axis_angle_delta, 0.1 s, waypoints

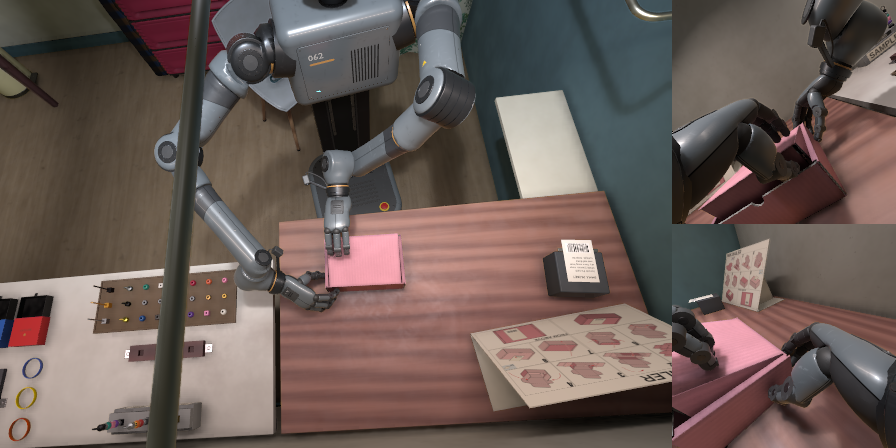R 572 -181 850, -23 67 -71, 93 37 6, 43, tips 17 17 124, 26 78 125, 6 76 124, -15 76 121. L 479 -132 904, 50 -11 -86, -84 18 -51, 42, tips 17 -18 124, 26 -75 124, 6 -76 124, -15 -76 121. Base. Camera 782 -101 1858, -35 -1 -94, 22 97 -10

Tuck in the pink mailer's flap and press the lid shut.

right position: -0.2 0.1 -0.1; rotation: 0.19 0.22 0.96 0.4; gripper: 3.9; thumb: 0.0 0.0 -0.1; index: -0.1 -0.9 -0.1; middle: 0.0 -0.1 0.0; ring: 0.0 0.0 0.0
left position: 0.1 0.1 0.0; rotation: 0.23 0.97 0.08 7.6; gripper: 2.5; thumb: 0.1 -0.6 -0.1; index: 0.0 0.0 0.0; middle: 0.0 0.0 0.0; ring: 0.0 0.0 0.0
base: 0.0 0.0 0.0
